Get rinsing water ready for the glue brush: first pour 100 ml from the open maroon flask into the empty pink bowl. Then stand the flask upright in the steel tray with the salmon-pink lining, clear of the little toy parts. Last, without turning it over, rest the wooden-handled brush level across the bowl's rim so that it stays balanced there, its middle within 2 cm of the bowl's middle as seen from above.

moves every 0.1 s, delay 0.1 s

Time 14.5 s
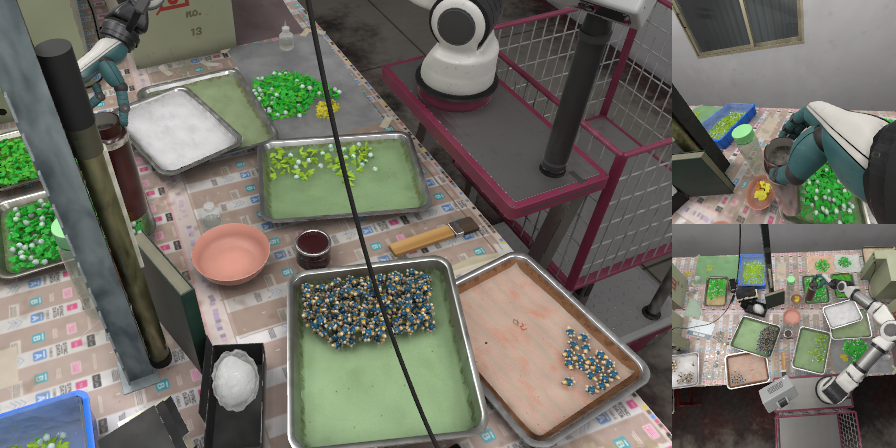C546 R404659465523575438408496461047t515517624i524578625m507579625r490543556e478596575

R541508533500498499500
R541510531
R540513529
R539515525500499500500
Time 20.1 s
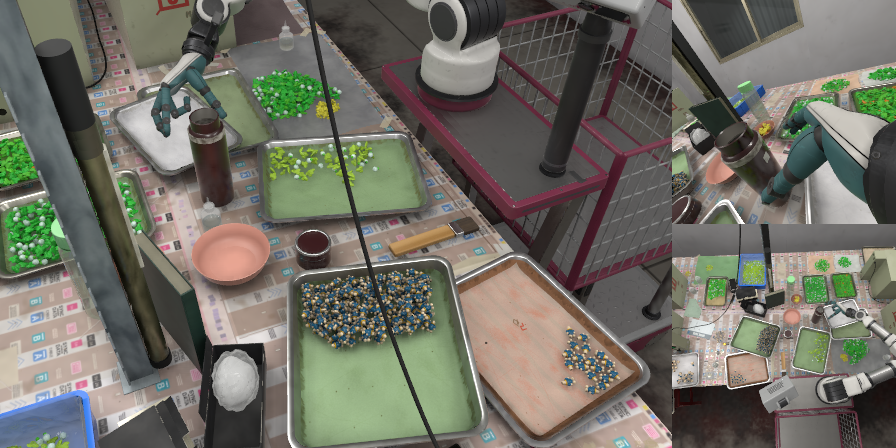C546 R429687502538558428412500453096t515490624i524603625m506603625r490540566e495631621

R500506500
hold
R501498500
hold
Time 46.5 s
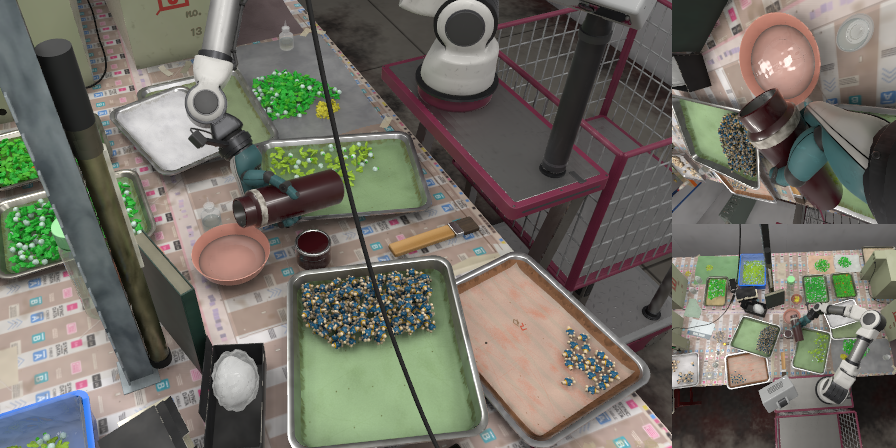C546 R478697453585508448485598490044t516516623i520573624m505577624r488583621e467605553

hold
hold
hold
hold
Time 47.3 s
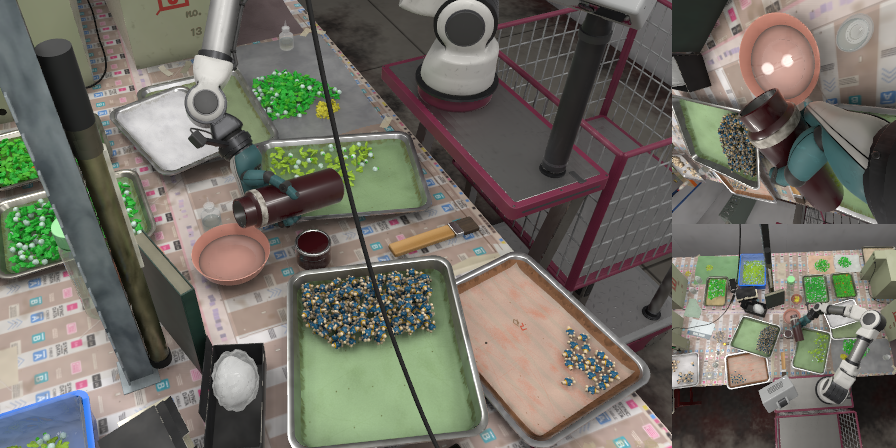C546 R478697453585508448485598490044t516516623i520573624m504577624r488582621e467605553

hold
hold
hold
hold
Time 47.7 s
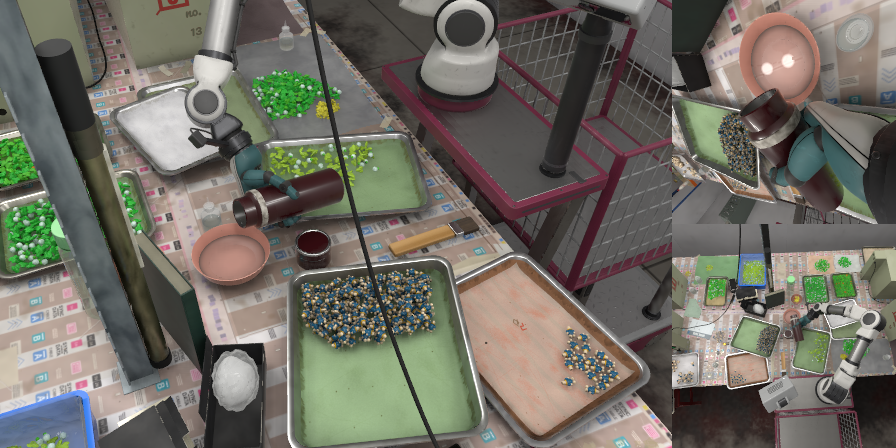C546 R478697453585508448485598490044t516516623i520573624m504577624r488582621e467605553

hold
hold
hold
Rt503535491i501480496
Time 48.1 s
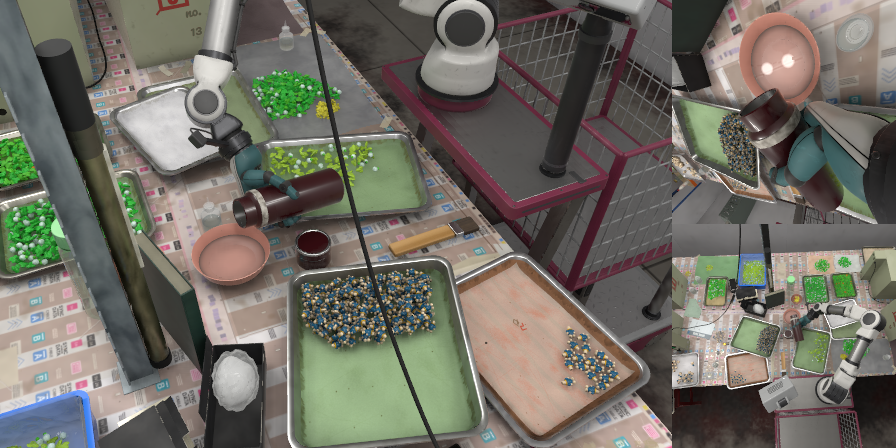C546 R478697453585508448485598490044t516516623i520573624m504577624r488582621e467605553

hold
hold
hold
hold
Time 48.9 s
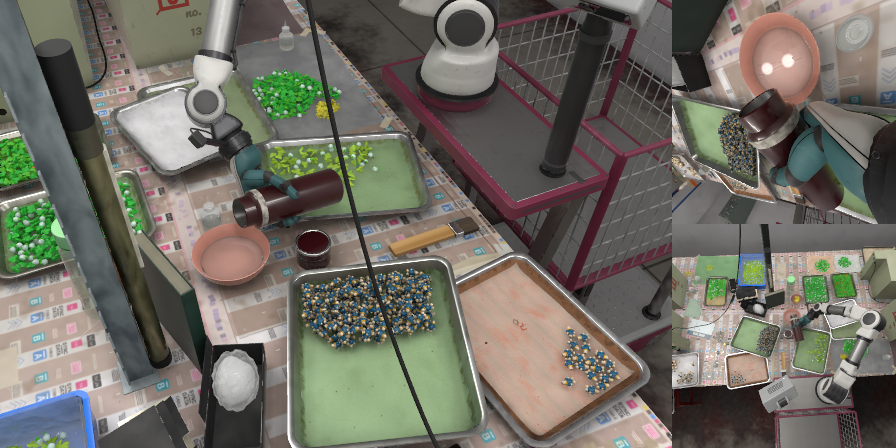C546 R478697453585508448485598490043t515516623i521573624m505577624r488582621e467605553

hold
hold
hold
hold
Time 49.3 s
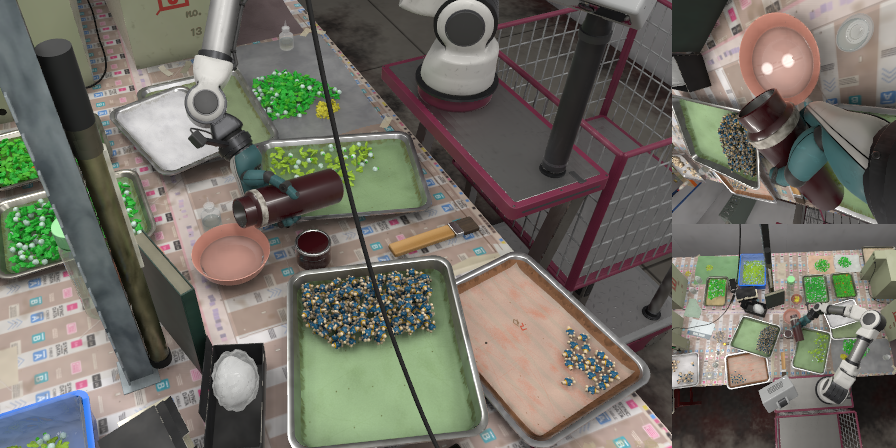C546 R478697453585508448485598490043t515516623i521573624m505577624r488582621e467605553

hold
hold
R505495499498500502500
R509492498496499504500
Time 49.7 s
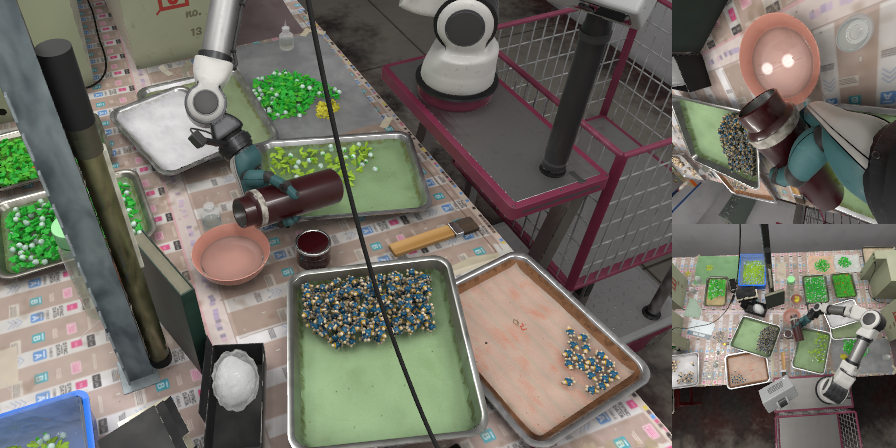C546 R478697452585508448485598490043t515516623i521573624m505577624r488582621e467605553

R514487497494499506500
R519483495491499507500
R524481494488498509500
R526481493487497510500
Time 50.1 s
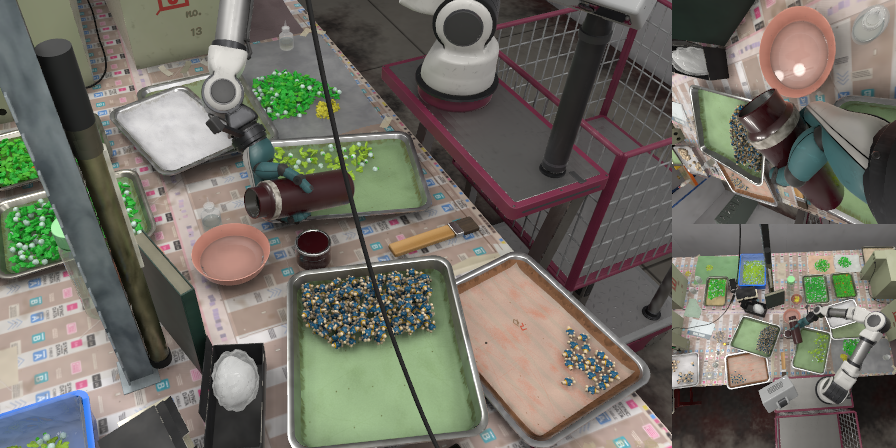C546 R484692451585510448476594478043t515516623i521573624m505577624r488582621e469602557

R527481492486497511500
R528483492486497511500
R529484492487497511500
R530485491487496511500
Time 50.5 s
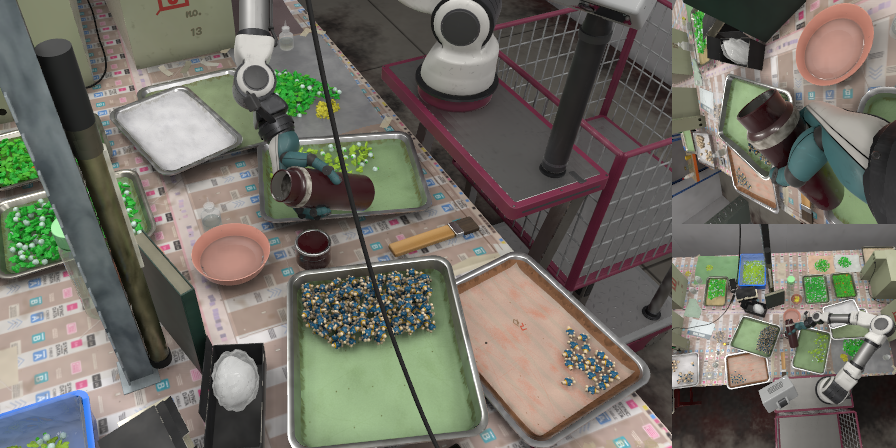C546 R496685448585513450462582457043t515516623i521573624m505577624r488582621e471602565

R529486490487495510500
R529486490487495511500
R529487490488495511500
R532487490488494511500
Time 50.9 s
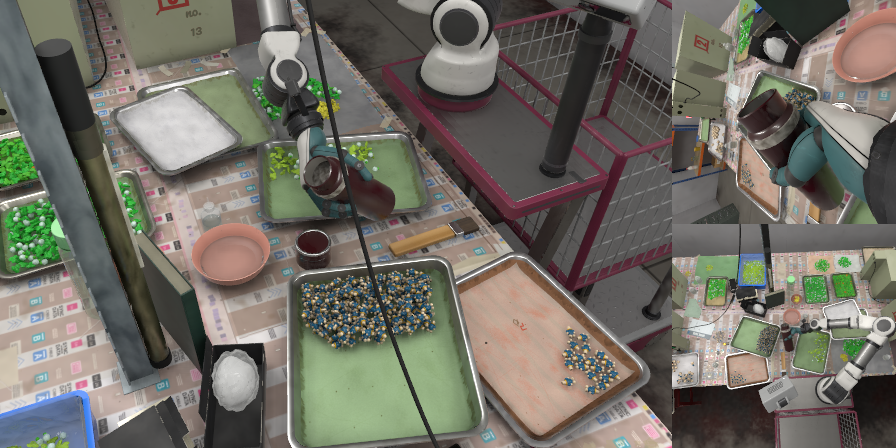C546 R508680444586518453453565440043t515516623i521573624m505577624r488582621e470606569

R532488489488494512500
R531489489488494512500
R532489489488493511500
R532489489488493511500
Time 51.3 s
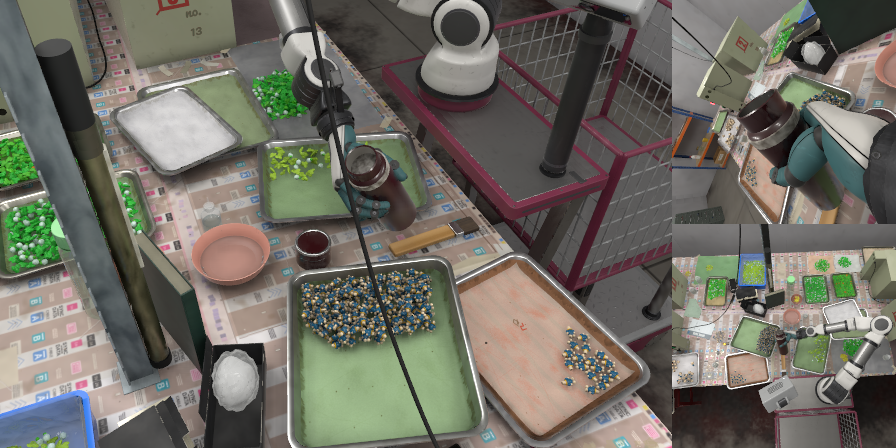C546 R521676439587525457450543425043t515516623i521573624m505577624r488582621e467610566

R534489488488493511500
R535491487489492511500
R538491485489491511500t505536491i499480496r499493499
R541492484489491510500
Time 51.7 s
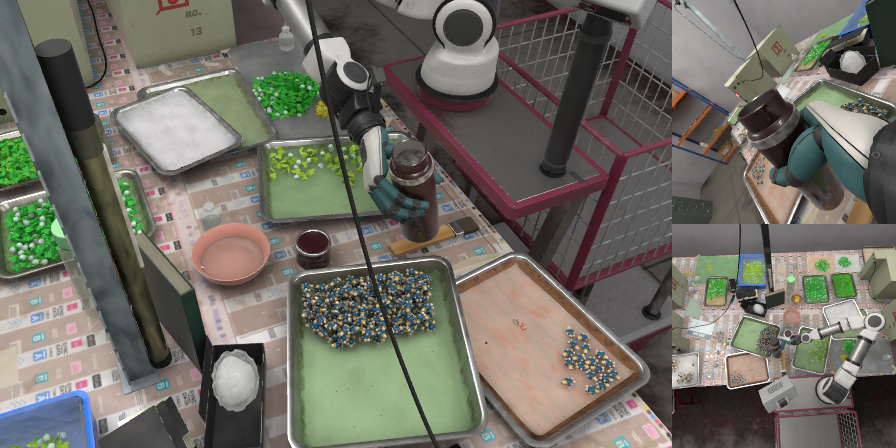C546 R536672434587533462454521413043t515516623i521573624m505577624r488582621e464613557

R544495482490490509500
R546499481491488508500e499502448
R546505479494487506500e500508443
R544511477496487504500e501517443
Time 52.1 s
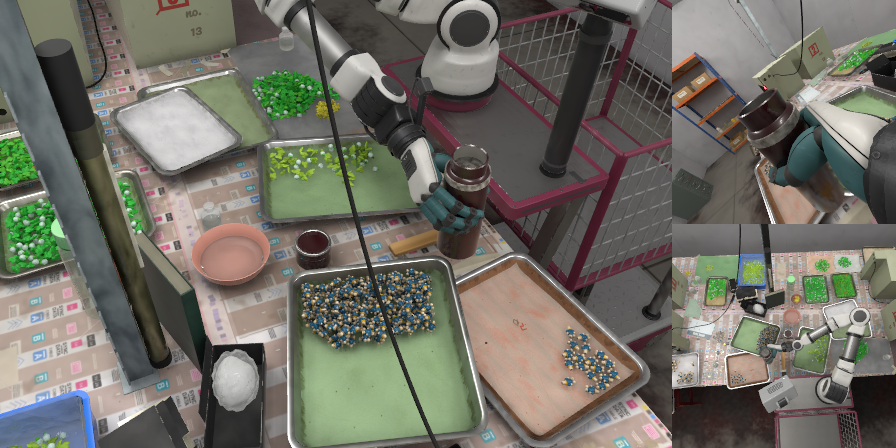C546 R555672427588539472468502405043t517516623i521573624m504577624r487582620e463614538

R539521477498487502500e500530445
R533529477499487501500e501539450
R526532479500488500500t502536491m500487495e502543458
R521530482500490500500
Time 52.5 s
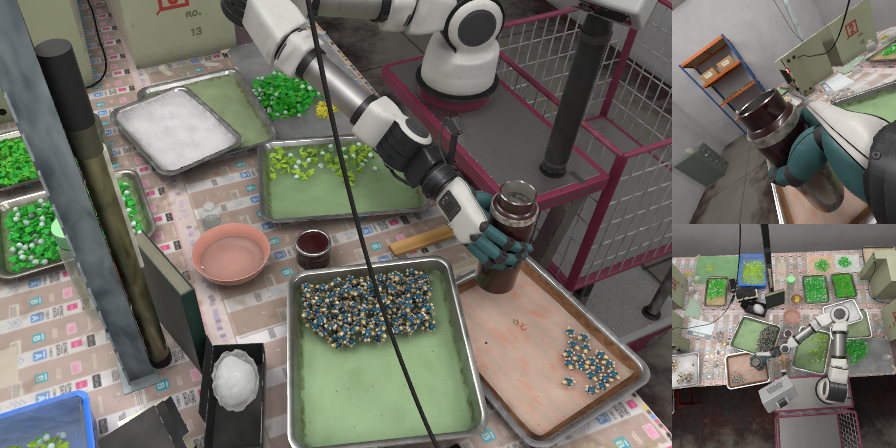C546 R571682417591540488488498401043t517516623i521573624m504577624r487582620e463626514

R514523487501493500500
R509515491501496500500
R504506496500498501500
R501501499
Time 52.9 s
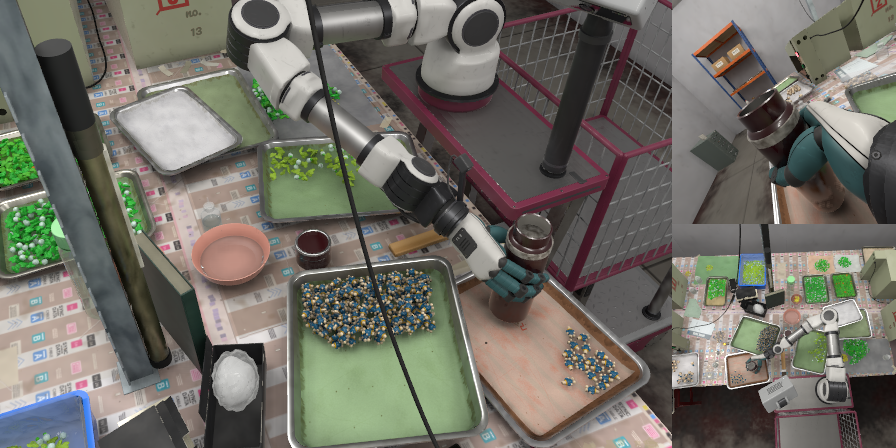C546 R577692412592540497498499400043t516516623i521573624m504577624r487582620e464641503

hold
hold
R501498500
hold
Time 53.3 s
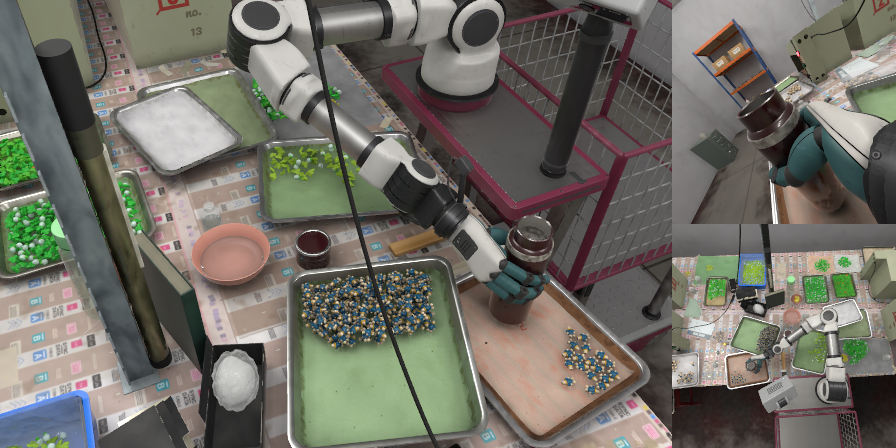C546 R577692412591540498498499400043t516516623i521573624m504577624r487582620e464641502

hold
hold
R500499501
hold
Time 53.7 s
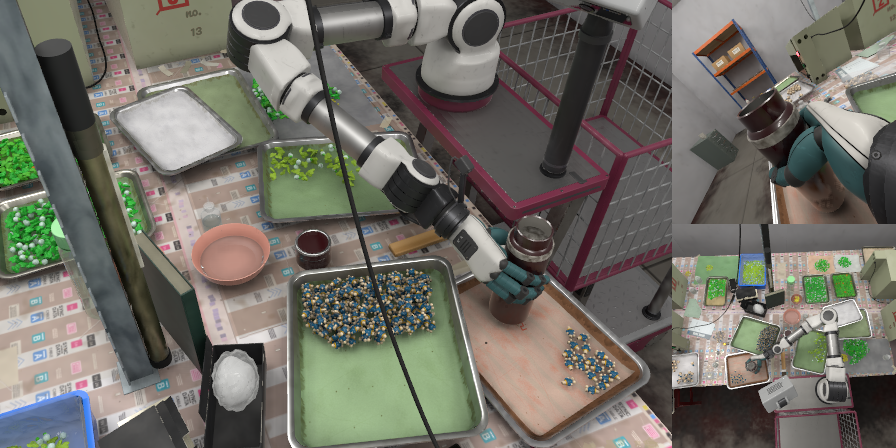C546 R577692412591540498498499400043t516516623i521573624m504577624r487582620e464641502

Rt502536491
hold
hold
R500499501499500500500
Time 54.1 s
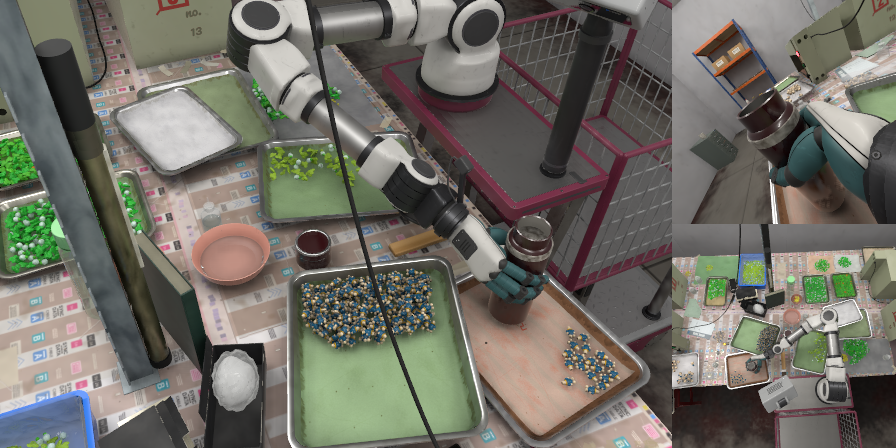C546 R577692412591540498498499400043t515516623i521573624m504577624r487582620e464641503

R499501500497500499500
R499502500497500499500
R500503500
R501504501
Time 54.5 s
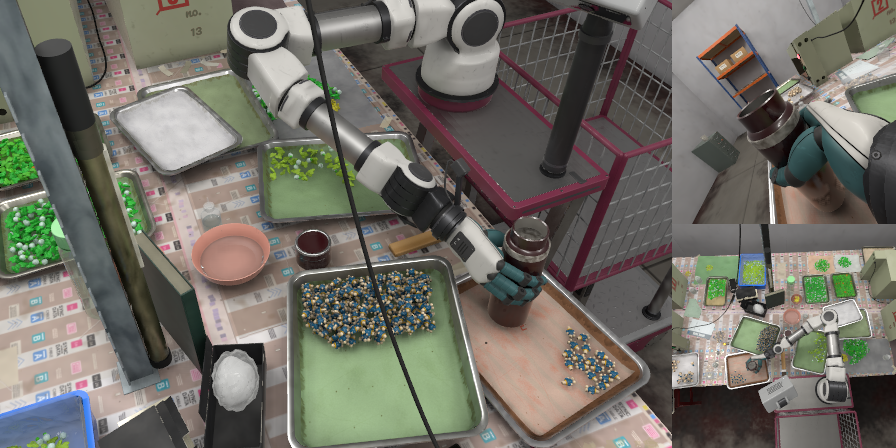C546 R576693412592539496498496400043t515516623i521573624m504577624r487582620e463646504

R501504500
R501503500
R501498501
Rt500535492
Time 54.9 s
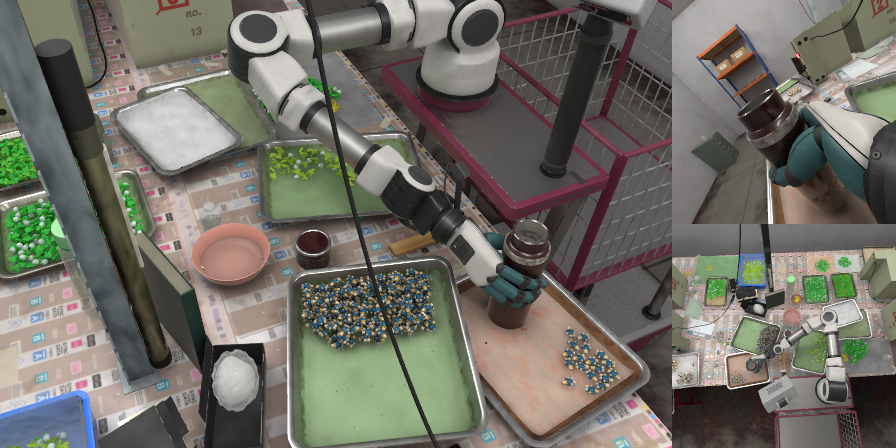C546 R576694412592539496498496400043t516516623i521573624m504577624r487581620e463648504

hold
hold
hold
Rt502536491r501493499
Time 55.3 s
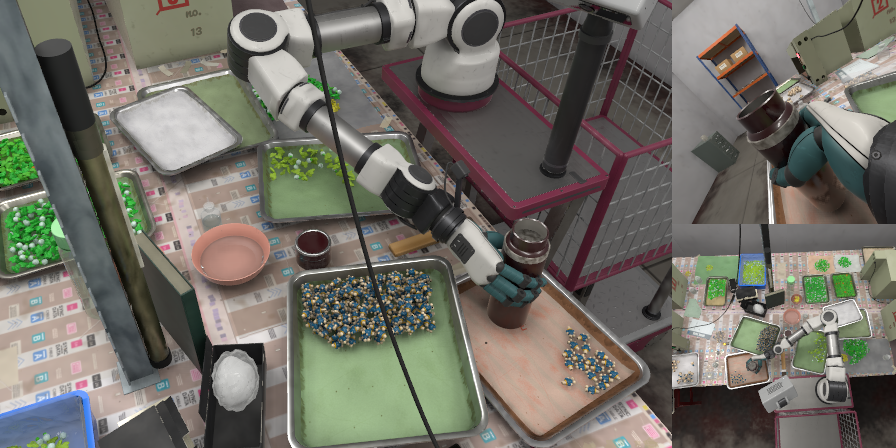C546 R576694413592539496498496400044t515516623i521572624m504577624r487581620e463647504

R501499500t501524496i500488498m501492497r501496500
Rt500506500i500497500m500498500r500499500
Rt500498500i500501500m500501500r499502500
Rt500497500i500503500m500503500r499504500
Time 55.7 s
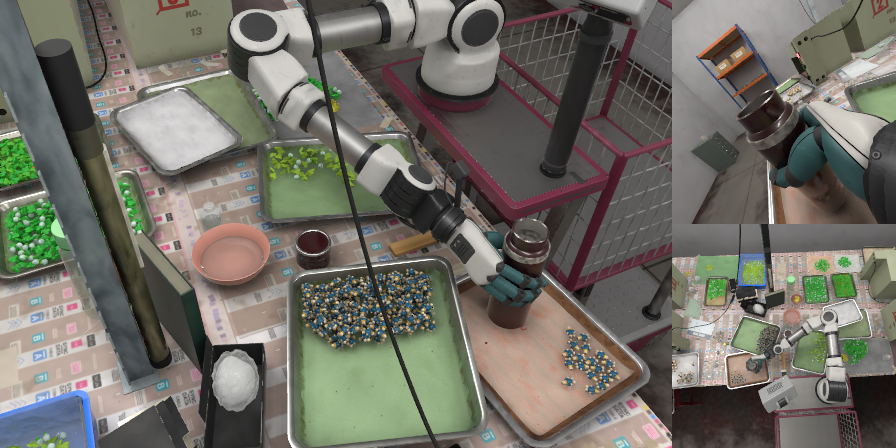C546 R576694413592539496498496400046t515514623i521574625m504577624r488582621e463647504

Rt500495500i500508500m500507500r500507500
Rt500482500i500524500m500519501r500517500
Rt500478500i500527499m500520501r501517501
Rt500485500i500523498r500510501
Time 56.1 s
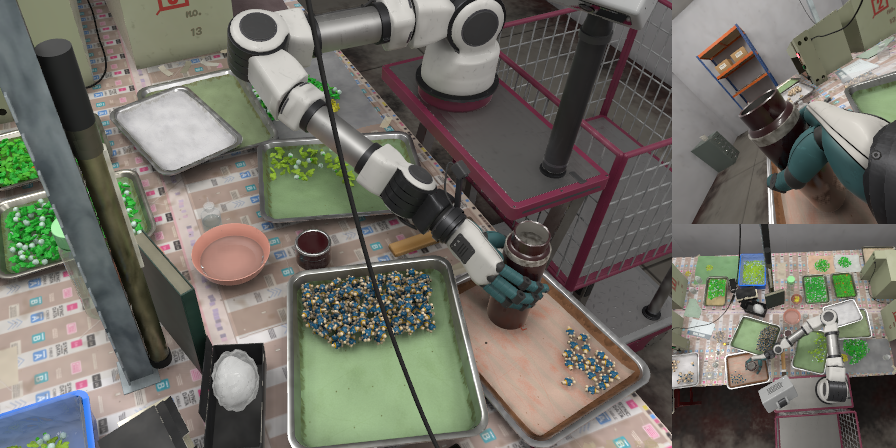C546 R576694412592539496498496400073t515502624i521591626m504590625r487595621e463647504

Rt500496500i500507499
Ri500498501
hold
Ri500497501
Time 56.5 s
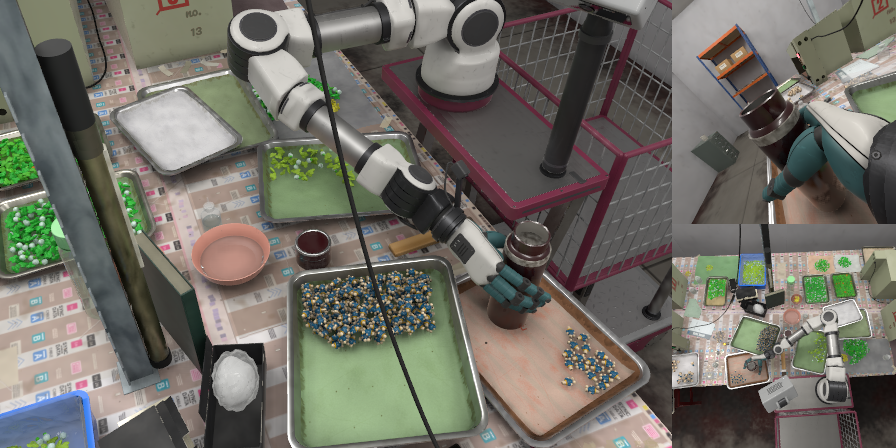C546 R576694413592539496498496400093t515493624i521603625m504600625r487601622e463647504

hold
hold
R494497500
R485494500
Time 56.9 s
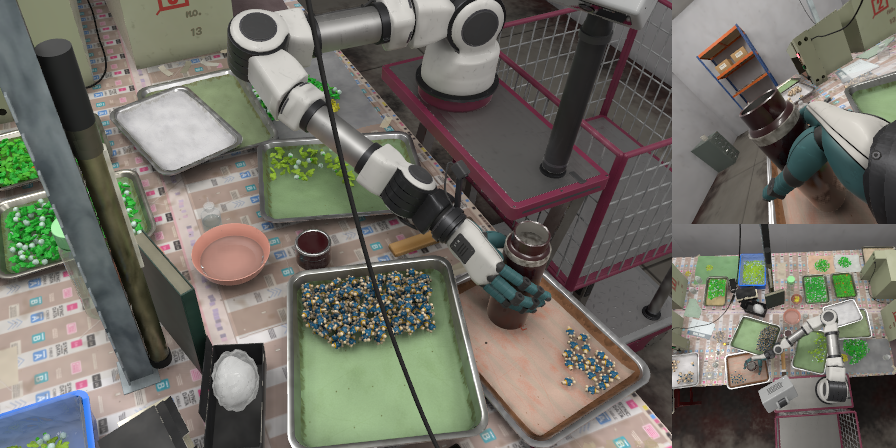C546 R576694413592539496498496400092t515494624i521601625m504600625r487601622e463647504

R475490501
R467488502
R463488509499498504500
R467490516499495509500
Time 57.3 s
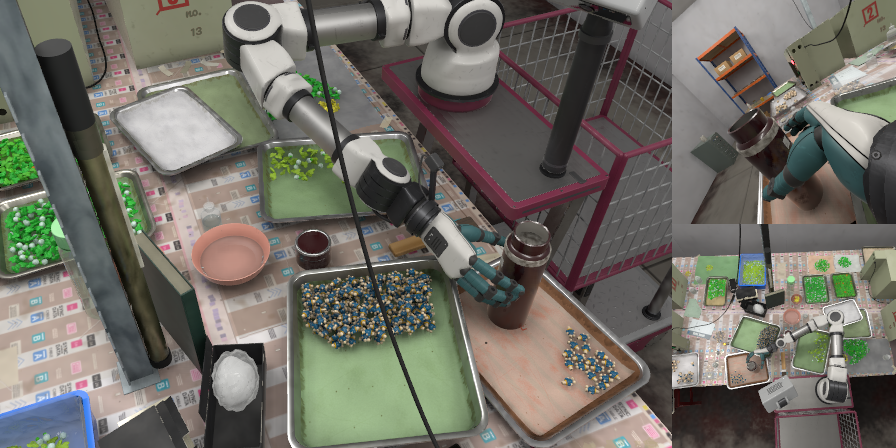C546 R564690413592540496498496400092t515494624i521601625m504600625r487601622e460648513

R477494523498493514500
R489498526497493515500
R494501527498492516500
R494501527498492517500
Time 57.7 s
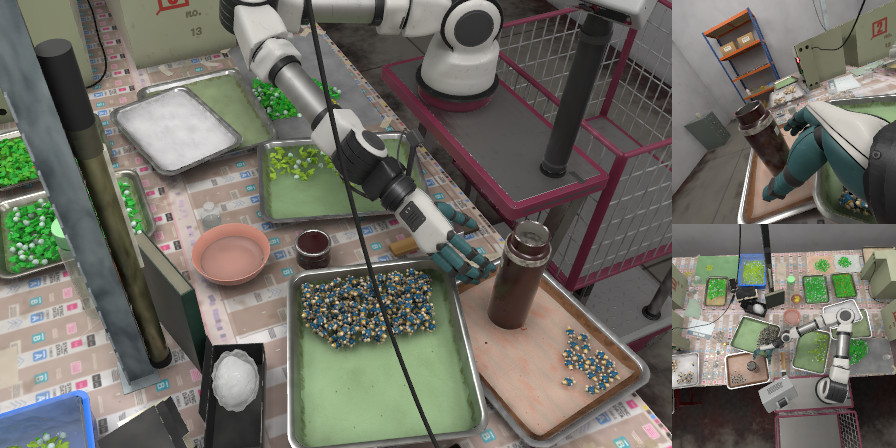C546 R554689424582557503508493401092t515494624i521601625m504600625r487601622e459636524

R495501528498492517500
R495502528498492516500
R495502528498492516500
R495503528498492516500
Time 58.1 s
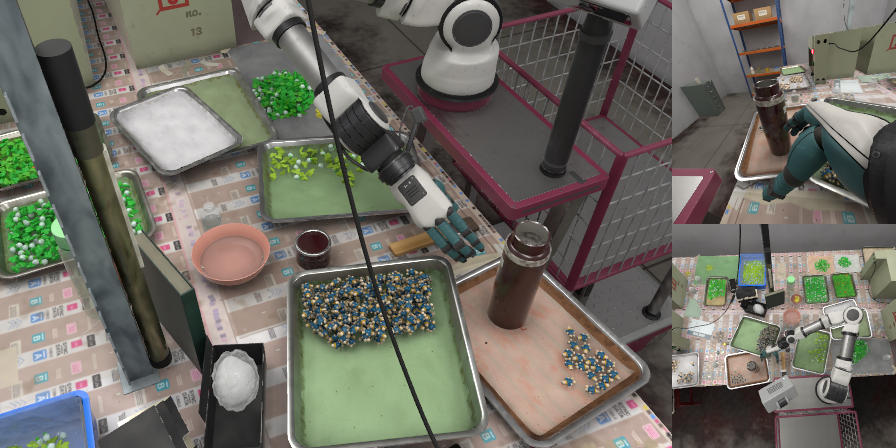C546 R551691436565576509522493403092t515494624i521601625m504600625r487601622e462617530

R494508530498491517500
R494513531498492516500
R494517530498493515500
R495518527498494513500
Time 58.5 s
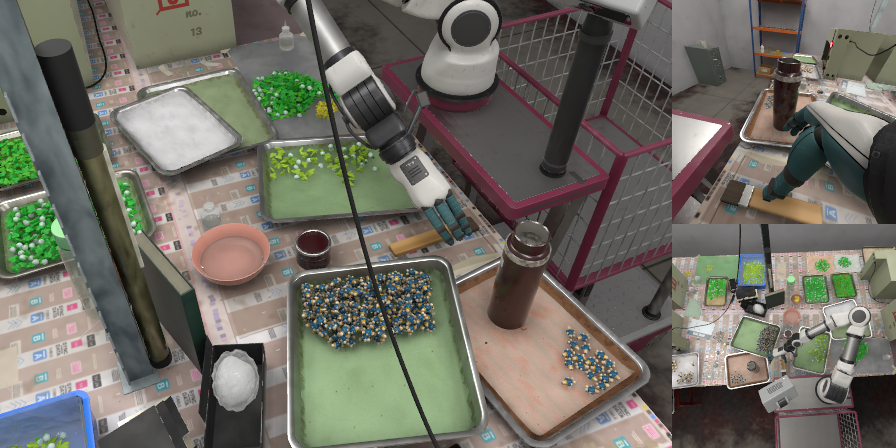C546 R547696450543589512534497406092t515494624i521601625m504600625r487601622e469601534

R497516521499495510500
R498511514499496507500
R499506507
hold
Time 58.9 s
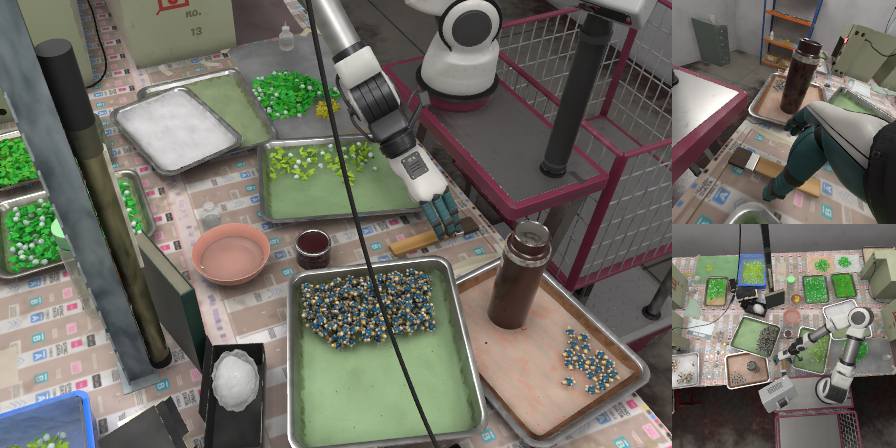C546 R545703458530594513541499409092t515494624i521601625m504600625r487601622e476590532

hold
hold
hold
hold
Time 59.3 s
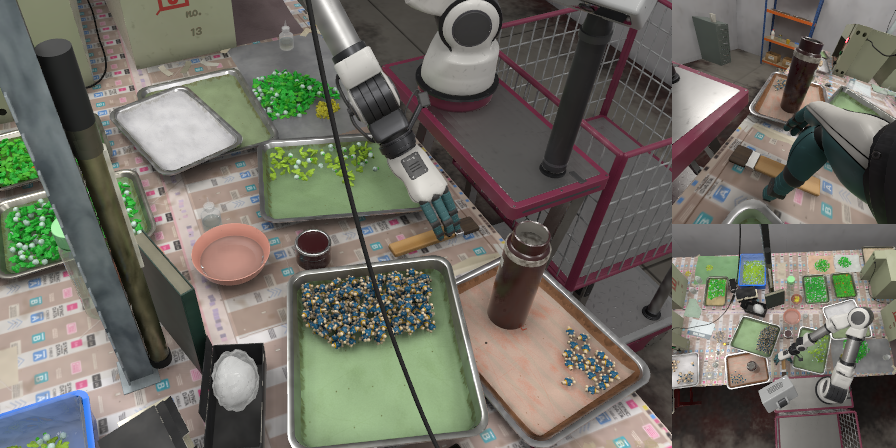C546 R544703458530594513541499409092t515494624i521601625m504600625r487601622e476590532

R502499499
hold
hold
hold
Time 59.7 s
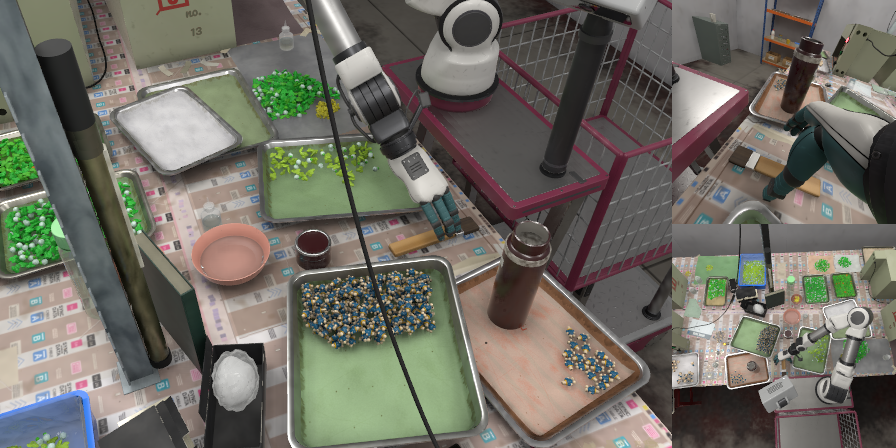C546 R545703458530594513541499409092t515494624i521601625m504600625r487601622e476590531

Rm500499500
Rt501498500i499501500m500485498r500493500
Rt501496499i497503499m500462486r501464493
Rt500495499i495504499m501449464r502444471
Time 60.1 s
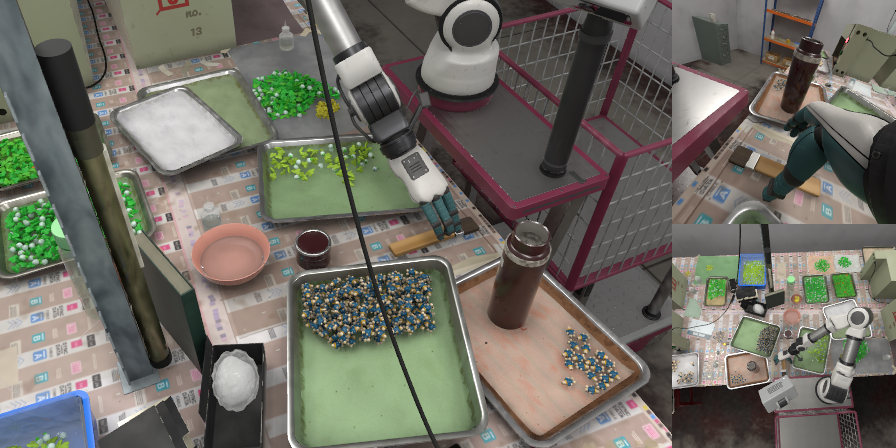C546 R545703458530594513541499409089t515492624i520602625m504591624r487596622e476590531

Rt500496499i496504499m502461453r502452452
Rr502475453
Ri499500500
Rm500499495
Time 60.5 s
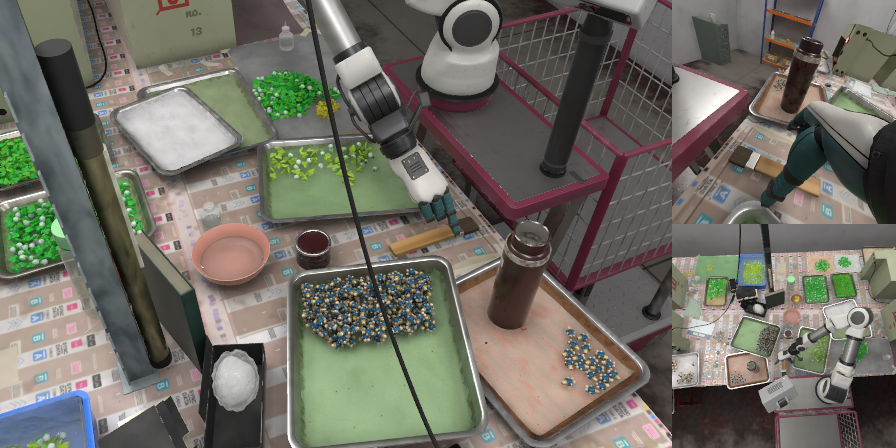C546 R545703458530594513541499409072t515488623i516605624m506544577r490540572e476590531

Rr500500497
hold
R501500500t500510502i500495502
R501503500t500517502i500489502
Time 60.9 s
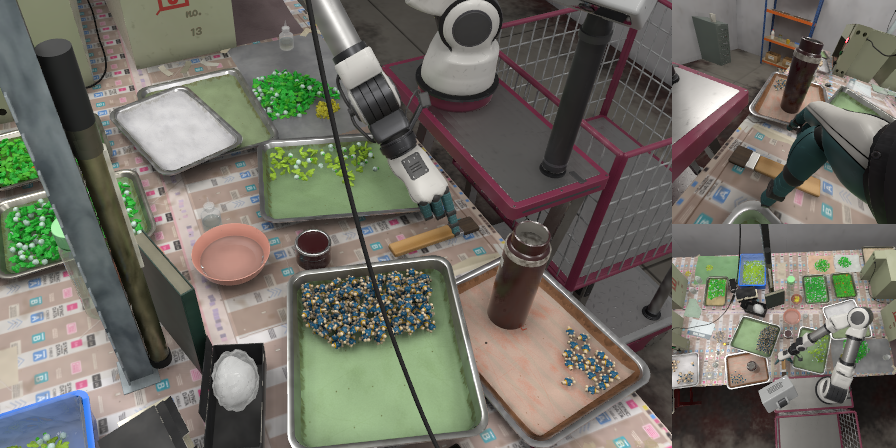C546 R545703458530594513541499409071t515488623i515605624m506544574r490540567e476590531

R501507500i500489501
R501511499t500511500i500488500
R501514499500501501500t500509499i500490499
R500515500t500509500i500488500
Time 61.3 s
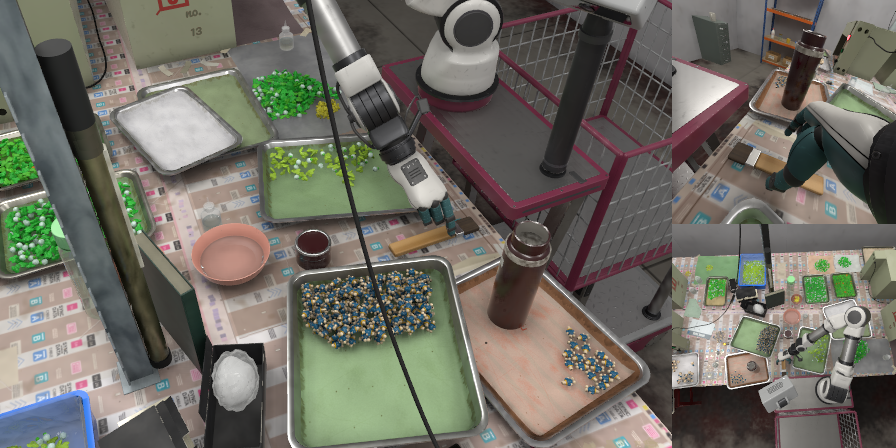C546 R545708458530594513541499409046t515506625i515590625m506544574r490540567e476591528

R500514500t500505500i500495500
R500511500t500501500
R501508499t500509499i500491499m500500499r500500498
R501504499t500501500i500497500m501500500r500500499
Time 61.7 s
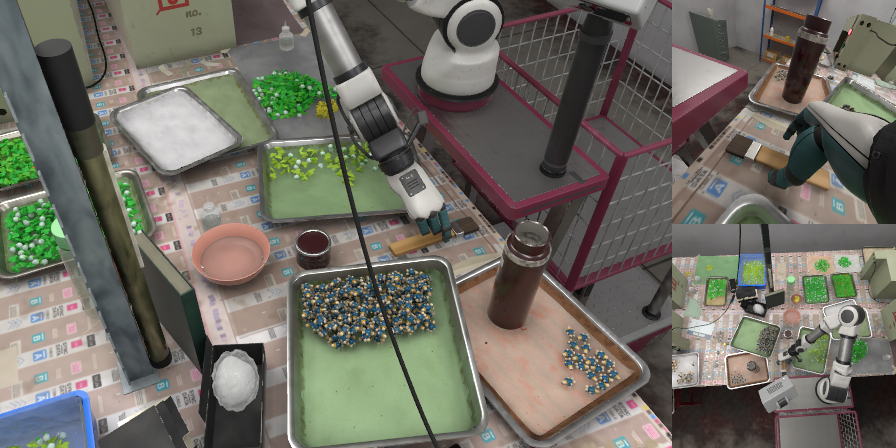C546 R544713458530595513540500408036t515512625i515583625m506544574r490540566e477591521

Rt501511499i501487499m500500499r500500499
Rt500497500i500503500m500500501r500500501
hold
hold
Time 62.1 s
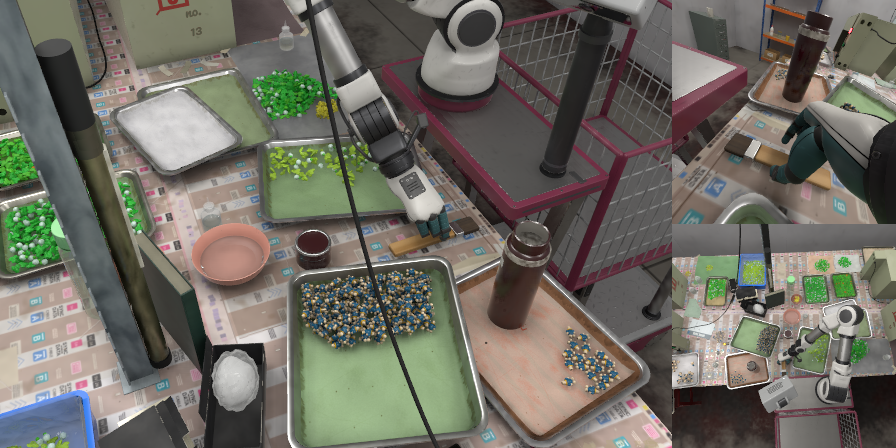C546 R544714457530595513540500408027t515518624i516576625m506544574r490540566e477592520

Rt499500500i499500500
R501501500t500508500i500492500m500500499r500500499
R501504500t500503500i500497500m501500500r501500500
R501505500t501510499i501492499m500500499r500500499
